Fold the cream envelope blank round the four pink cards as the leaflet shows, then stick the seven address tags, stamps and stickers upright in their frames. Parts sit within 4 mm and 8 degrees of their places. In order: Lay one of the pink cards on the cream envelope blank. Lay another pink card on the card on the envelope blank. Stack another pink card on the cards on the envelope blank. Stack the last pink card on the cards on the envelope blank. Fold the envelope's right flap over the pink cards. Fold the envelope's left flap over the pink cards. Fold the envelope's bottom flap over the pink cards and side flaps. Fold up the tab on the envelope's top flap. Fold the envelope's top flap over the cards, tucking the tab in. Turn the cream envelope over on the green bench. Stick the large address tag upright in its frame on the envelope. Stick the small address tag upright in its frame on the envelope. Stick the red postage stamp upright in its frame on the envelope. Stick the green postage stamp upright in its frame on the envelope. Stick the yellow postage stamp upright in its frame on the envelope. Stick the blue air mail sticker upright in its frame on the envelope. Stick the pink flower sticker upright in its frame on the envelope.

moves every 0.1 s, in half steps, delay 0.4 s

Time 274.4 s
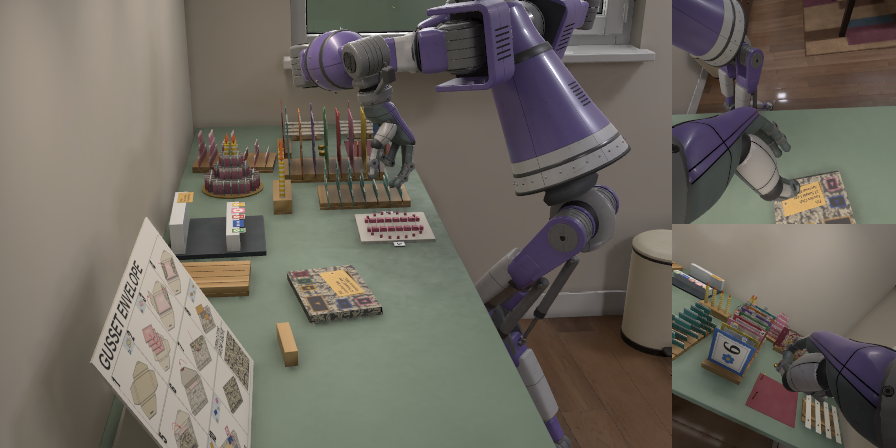C522 R562615829490599489401490496000t533578594i529610621m505540564r490538559e663583832 L523629618472587458423454456040t515481624i523426625m506426625r490460566e486592698

B443513528
B451511525
B462509520
B475506513
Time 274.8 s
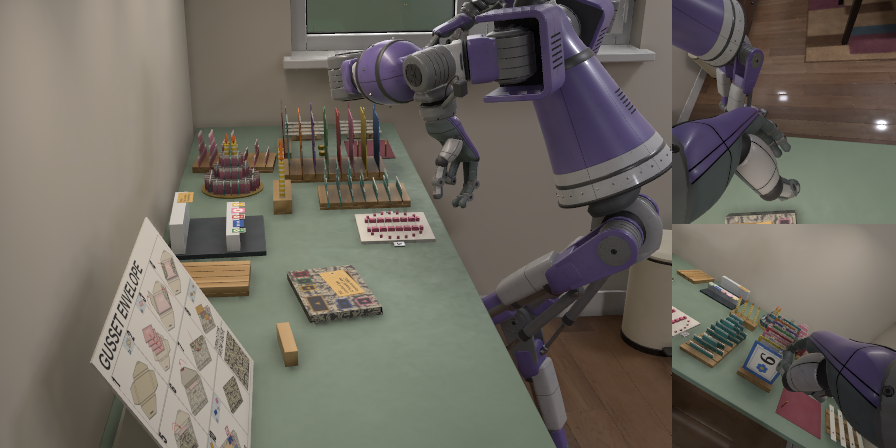C522 R571615805491599489401490487000t533578594i529610621m505540564r490538559e670583818 L551629592476587456427454450040t515481624i523426625m506426625r490460566e506592669

B488504506
B497503503
B502506503
B502511506
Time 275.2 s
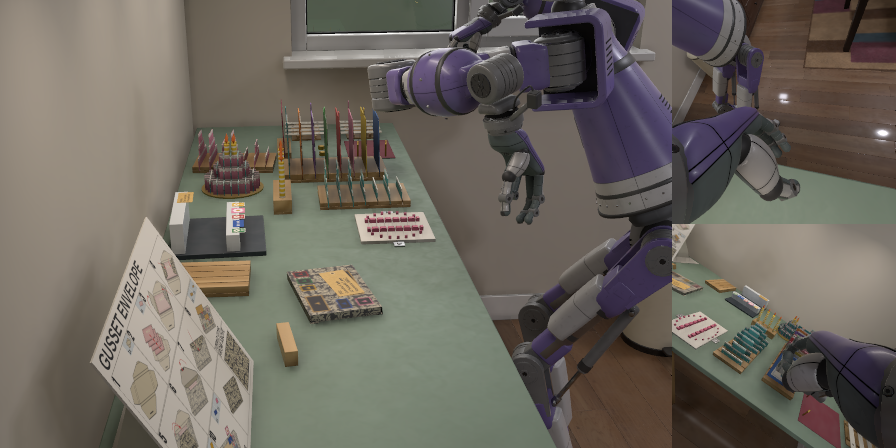C522 R579614788492599488402490481000t533578594i529610621m505540564r490538559e678583806 L574629574478587455430454445040t515481624i523426625m506426625r490460566e525592646

B502517509
B501522512
B502527515
B502531518
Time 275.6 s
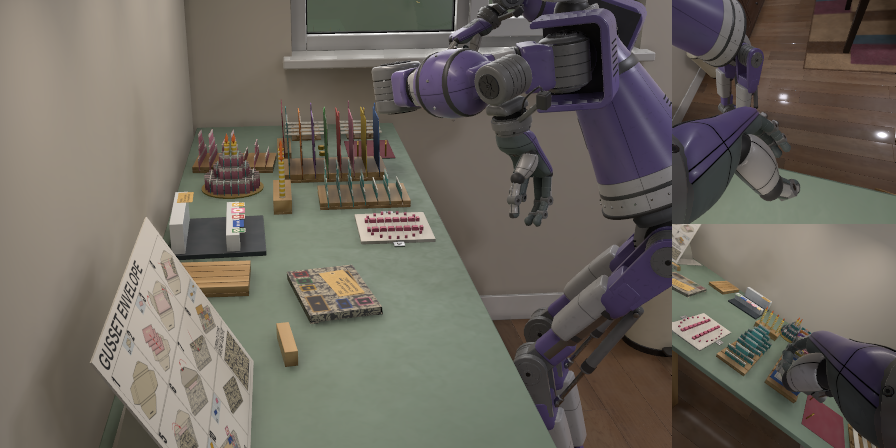C522 R578615786492599488403490479000t533578594i529610621m505540564r490538559e678583804 L575629572479586454431454444040t515481624i523426625m506426625r490460566e527592642

B503534520
B503536520
B503537520
B503537521
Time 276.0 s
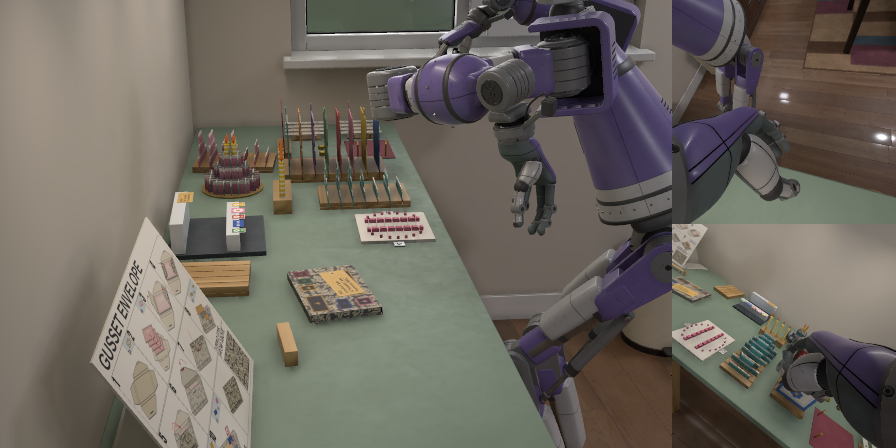C522 R570615775493599487404490476000t533578594i529610621m505540564r490538559e670583798 L575629561481586454433454442040t515481624i523426625m506426625r490460566e524592631

B503537521
B503537521
B503535520
B503531518
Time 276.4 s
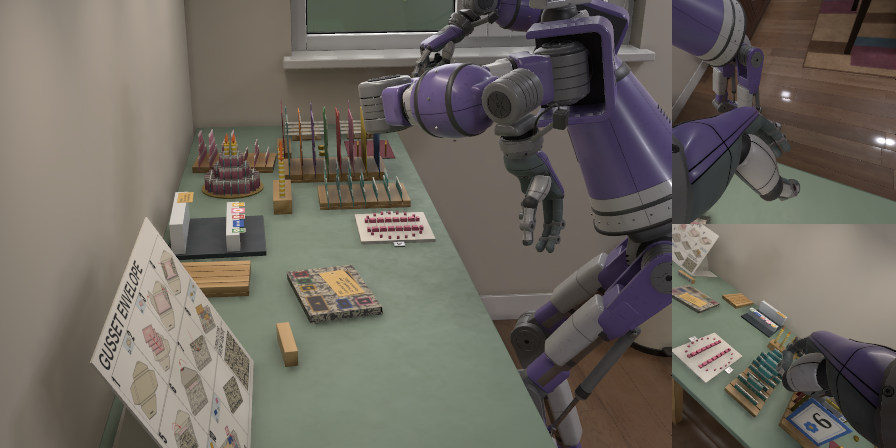C522 R557615757493599487405490470000t533578594i529610621m505540564r490538559e656583786 L575629543484587453437454438040t515481624i523426625m506426625r490460566e521592611

B502527515
B502523513
B502519511
B501514508
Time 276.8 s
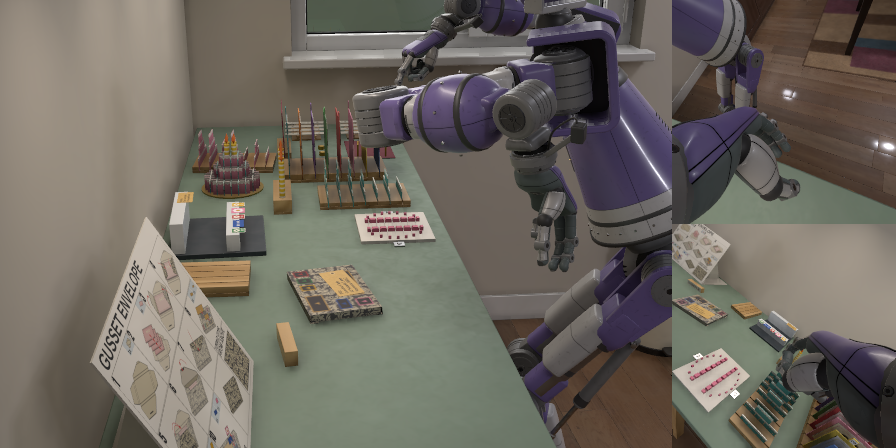C522 R545615738494599487407490464000t533578594i529610621m505540564r490538559e642583773 L576629526487587452441454434040t515481624i523426625m506426625r490460566e518592590

B501508504
hold
hold
hold
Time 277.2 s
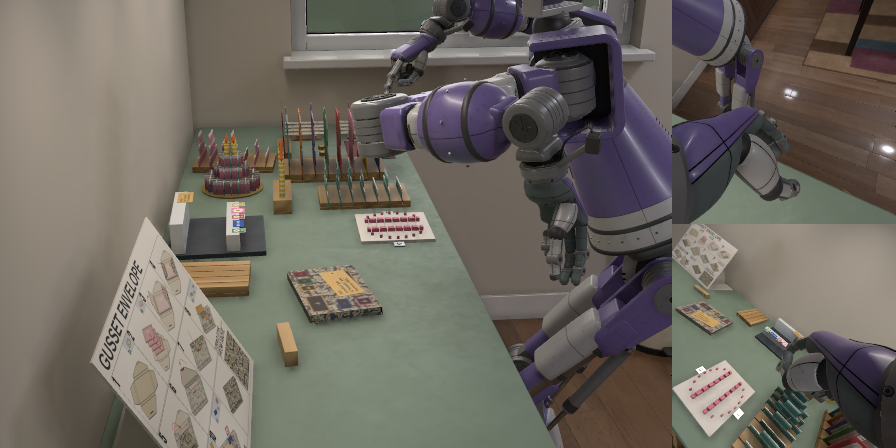C522 R539615726495599487409490461000t533578594i529610621m505540564r490538559e634583764 L577629515489587451443454432040t515481624i523426625m506426625r490460566e517592576

hold
hold
L490496500495504496500
L477490500491510493500
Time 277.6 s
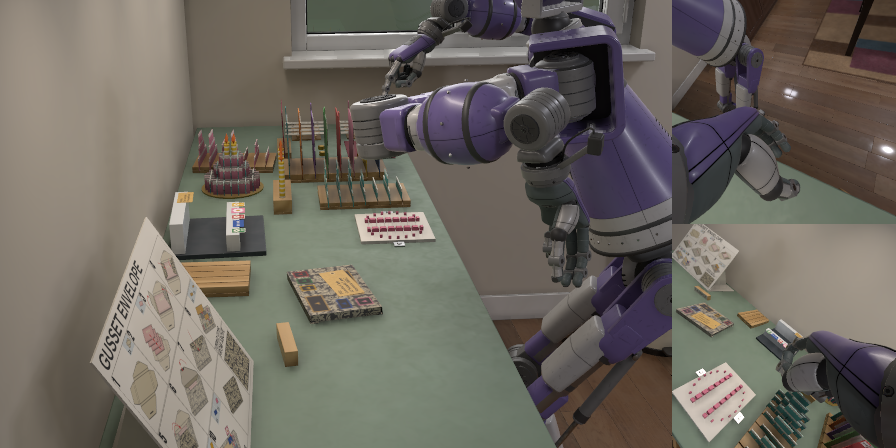C522 R538615725495599487409490461000t533578594i529610621m505540564r490538559e632583762 L577629515489587451443454432040t515481624i523426625m506426625r490460566e516592574

L458480498483520486500
L442472496475528480500
L425466495467536474500
L415460495461542469500
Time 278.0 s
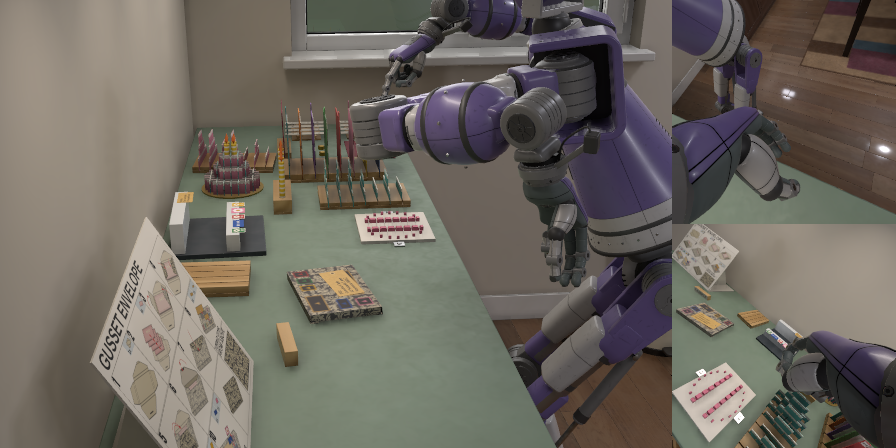C522 R538615725495599487409490461000t533578594i529610621m505540564r490538559e632583762 L576629514489586450441454434040t515481624i523426625m506426625r490460566e516593575

L414458494459544468500e534580600
L412460492459544471500e552606566
L412460492459544471500e567624532
L412462492461544469500e574618499
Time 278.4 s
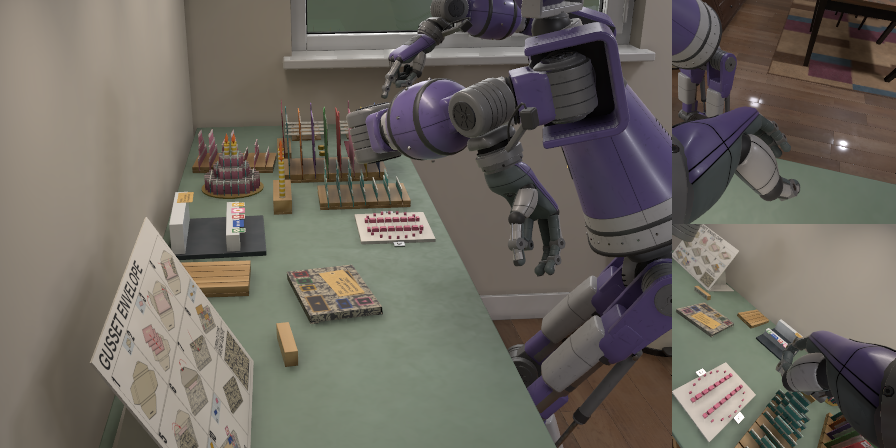C522 R538615725495599487409490461000t533578594i529610621m505540564r490538559e632583762 L563622513489576436422454458040t515481624i523426625m506426625r490460566e516600593

L413460491461544469500e578610475
L416460490461544469500e577596451
L415460489461544469500e577584431
L415460489459544471500e575570411
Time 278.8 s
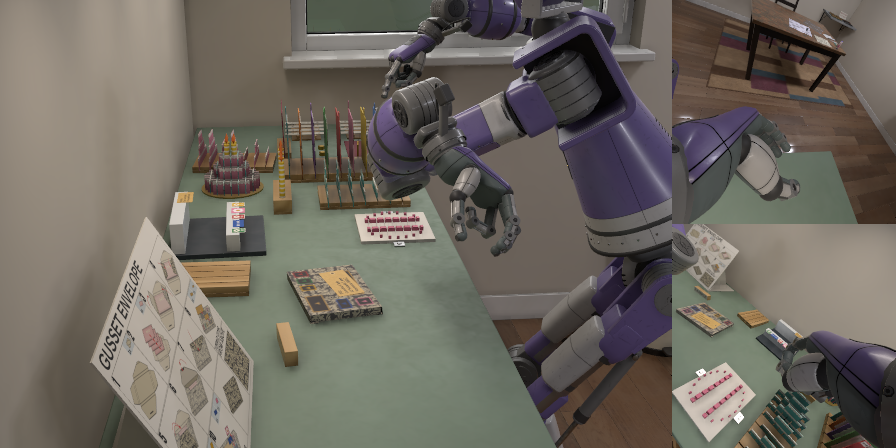C522 R538615725495599487409490461000t533578594i529610621m505540564r490538559e632583762 L544613511482558421405468498040t515481624i523426625m506426625r490460566e525621608

L416456488459546471500e575554391
L416456488461546469500e565536394
L414454486459546468500e550518417
L415454485458546470500e534508443
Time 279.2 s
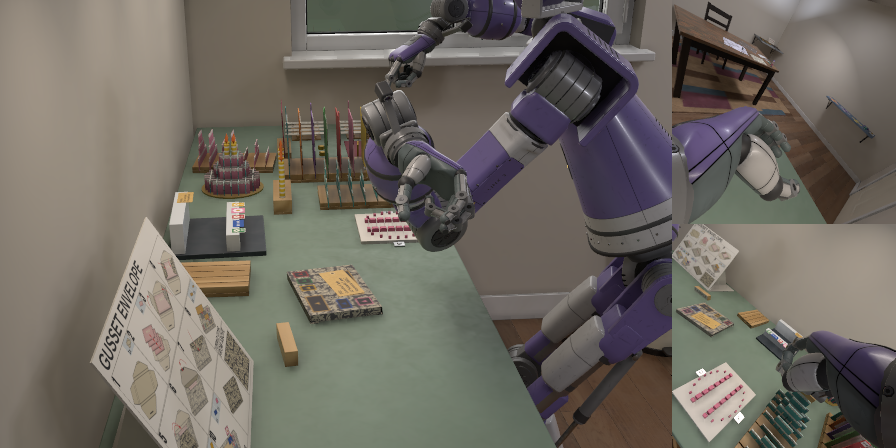C522 R538615725495599487409490461000t533578594i529610621m505540564r490538559e632583762 L525604509467540415406494534040t515481624i523426625m506426625r490460566e541641599

L415452485458546470500e530502442
L415452485458544470500e531494428
L417452483459544471500e531484415
L418450484459544471500e528472405
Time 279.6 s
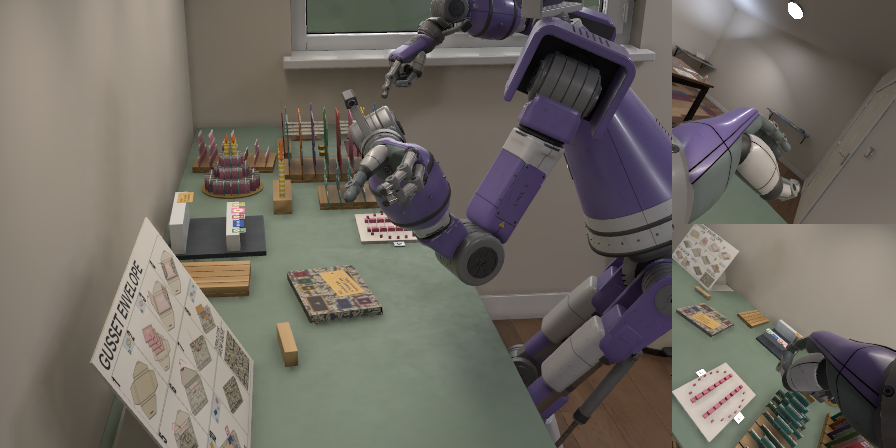C522 R538615725495599487409490461000t533578594i529610621m505540564r490538559e632583762 L506595506447526419424528559040t515481624i523426625m506426625r490460566e554649580

L417446483458546470500e530460394
L417448483459546471500e528446390
L419450487459544471500e528432390
L424456494459542471500
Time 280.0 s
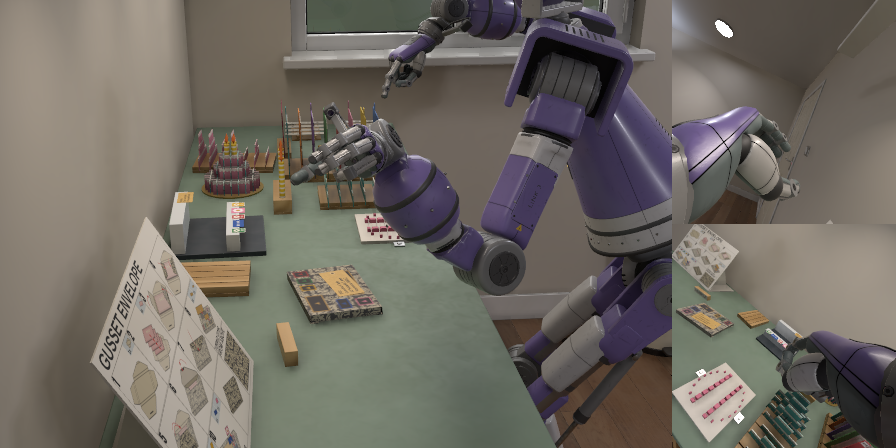C522 R538615725495599487409490461000t533578594i529610621m505540564r490538559e632583762 L488586504428519433454560566040t515481624i523426625m506426625r490460566e560648566

L434468510461540472500
L446482527464536475500
L457498545466532479500
L468508554469528481500
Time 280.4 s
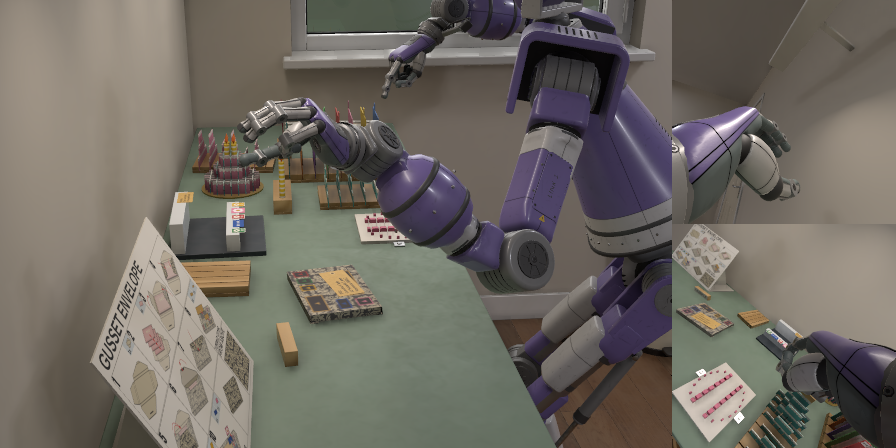C522 R538615725495599487409490461000t533578594i529610621m505540564r490538559e632583762 L469577503414520453490584554040t515481624i523426625m506426625r490460566e566638545

L485506536481518488500
L496498515
hold
hold
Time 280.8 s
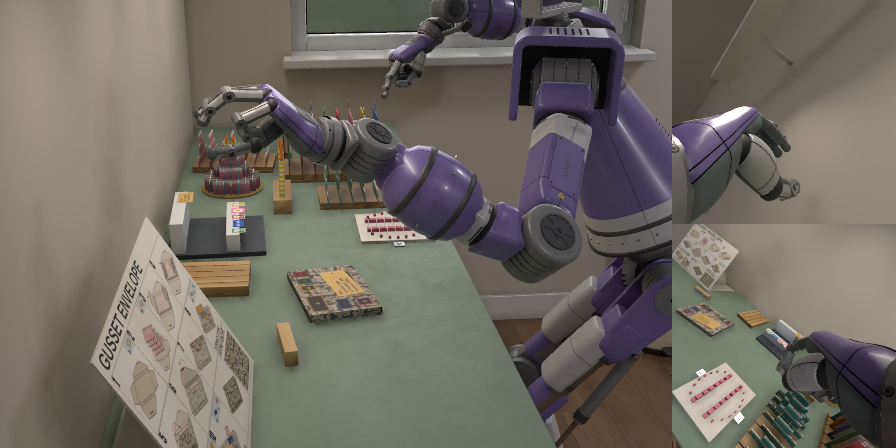C522 R538615725495599487409490461000t533578594i529610621m505540564r490538559e632583762 L458577510409527469517594530040t515481624i523426625m506426625r490460566e571624530

hold
hold
L500498500
L500496500
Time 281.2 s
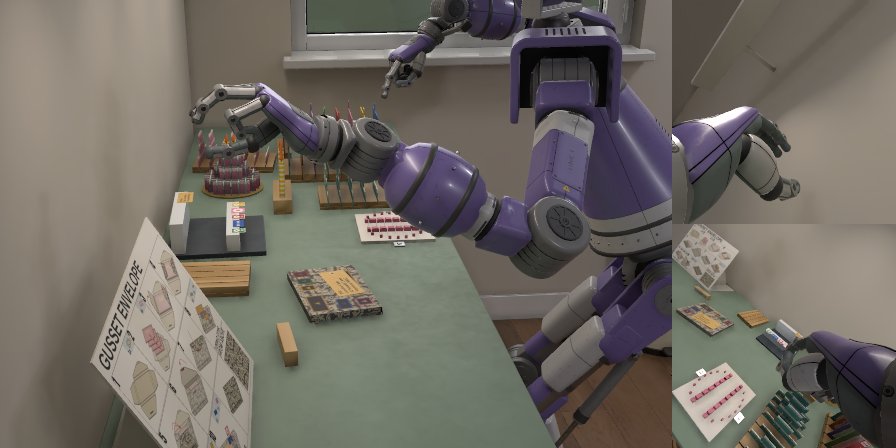C522 R538615725495599487409490461000t533578594i529610621m505540564r490538559e632583762 L457577514408529472522594524040t515481624i523426625m506426625r490460566e573621527

hold
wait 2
R495502491 L493520535488510493500
R488506480 L486538573475518486500e515482487
R477514462500498503500 L484548592471522482500
